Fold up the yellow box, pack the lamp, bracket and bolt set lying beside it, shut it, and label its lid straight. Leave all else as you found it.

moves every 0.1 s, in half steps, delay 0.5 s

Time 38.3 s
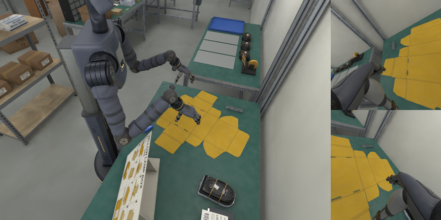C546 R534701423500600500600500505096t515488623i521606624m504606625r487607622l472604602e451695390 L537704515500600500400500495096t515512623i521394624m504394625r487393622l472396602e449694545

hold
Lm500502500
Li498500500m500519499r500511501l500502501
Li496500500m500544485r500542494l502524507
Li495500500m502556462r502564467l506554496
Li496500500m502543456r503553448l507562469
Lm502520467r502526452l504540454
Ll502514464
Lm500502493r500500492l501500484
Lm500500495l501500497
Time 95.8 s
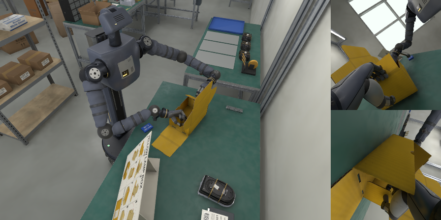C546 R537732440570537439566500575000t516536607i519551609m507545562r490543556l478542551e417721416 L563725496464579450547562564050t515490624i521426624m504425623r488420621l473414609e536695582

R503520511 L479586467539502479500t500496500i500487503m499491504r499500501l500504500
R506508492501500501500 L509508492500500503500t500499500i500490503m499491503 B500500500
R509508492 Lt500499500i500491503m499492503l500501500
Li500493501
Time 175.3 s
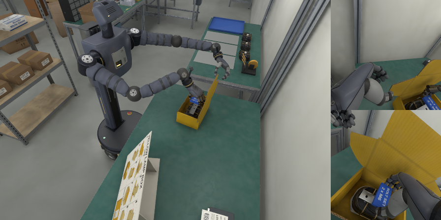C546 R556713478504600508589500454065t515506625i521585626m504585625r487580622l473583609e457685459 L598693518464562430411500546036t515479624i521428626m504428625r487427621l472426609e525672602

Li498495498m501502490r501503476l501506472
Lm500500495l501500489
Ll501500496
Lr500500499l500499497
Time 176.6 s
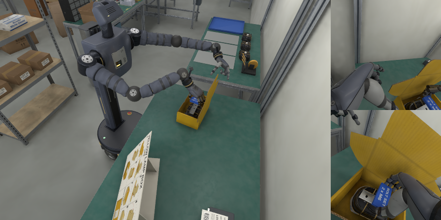C546 R556714479504600508589500454065t515506625i521585626m504585625r487580622l473583609e457685459 L598693518464562430411500546072t515512623i515395624m506456575r490460566l478461560e525672602

R497514500t500504500i500498500m500498500 Lt500488500i500512500
Rt500499500i500501500m500501500r500501500l500501500 Lt500490500i500511500
Rt500498500i500502500m500502500r500502500l500503500 Lt500491500i500505500
Rt500497500i500503500m500503500r500504500 Lt500501500
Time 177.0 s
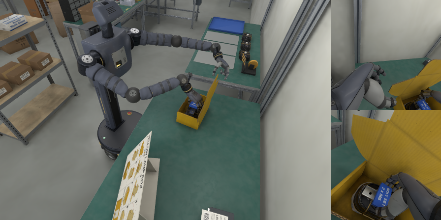C546 R555726479504600508589500454065t515506625i521585626m504585625r487580622l473583609e456686458 L598693518464562430411500546045t515495625i515414625m506456575r490460567l479461560e525672602

R500500500t500496500i500504500m500504500r500505500l500504500 Lt500494499i500509499m500500498r500500498l500500499
Rt500495500i500506500m500507500r500513500l500508499 Lt500499500i500501500m501500500r500500499
Rt500498500m500505500 Lt500491498i500507498m500500499r500500499
Lt500498500i500497500m500500501r500500501
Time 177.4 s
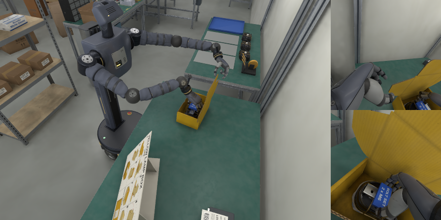C546 R555729479504600508589500454068t515504625i521587626m504587625r488580622l473583609e455688458 L598693518464562430411500546026t515482625i515428626m506457575r490460567l479461560e525672602

Rl500504499 Ll500500501
hold
hold
R500472500t500499500
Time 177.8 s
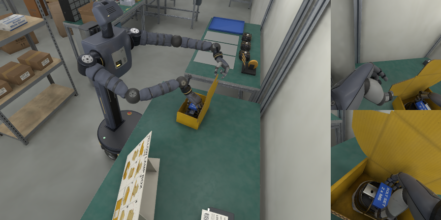C546 R555729479504600508589500454078t515499625i521592626m504592626r487589622l473591609e455688458 L598693518464562430411500546019t515478624i515432625m506457574r490460565l479461559e525672602

R499444499
R492428494499500501500
R483426486494500503500
R464436465493500504500
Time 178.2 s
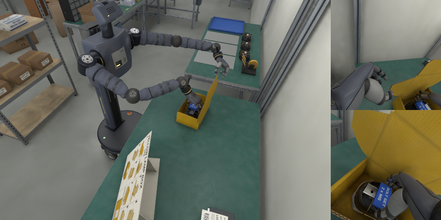C546 R555729479504600508589500454079t515500625i521594626m504594626r487594622l473594607e455688458 L598693518464562430411500546018t515476624i516430625m506457574r490460566l479461560e525672602

R446450444493500504500
R436466431493500504500e456494431
R436478434494500506500e454494436
R460490458
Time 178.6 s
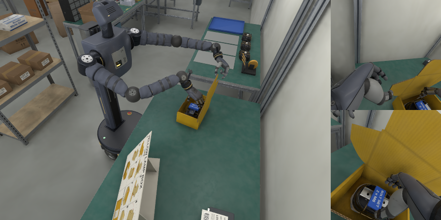C546 R554716478504600507589500454080t515499625i521594626m504594626r487594622l473594607e456684456 L598693518464561430411500546018t515476624i516430625m506457574r490460566l479461560e525672602

R487498487499500501500
hold
hold
hold
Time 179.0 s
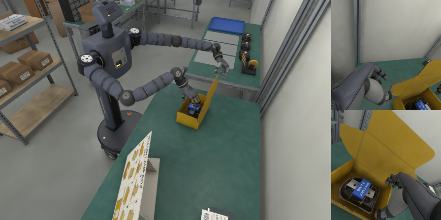C546 R542707465501600501589500454080t515499625i521594626m504594626r487594622l473594607e450681445 L598693518464561430411500546018t515476624i516430625m506457574r490460566l479461560e525672602

hold
R499498499
R497500500
hold
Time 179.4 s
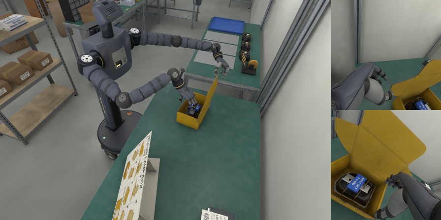C546 R539706462500600500589500454080t515499625i521594626m504594626r487594622l473594607e446680440 L599693518464561430411500546018t515476624i516430625m506457574r490460566l479461560e525672602

R500500500
hold
hold
Ri499501500m500499500
